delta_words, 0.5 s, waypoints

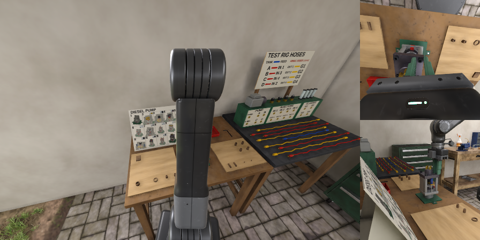R 99 540 522, 0 100 0, -91 0 -42, 20. Base. Camera 700, 0 55 84, 100 0 0

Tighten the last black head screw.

R up 9 ccw 14 B500500500
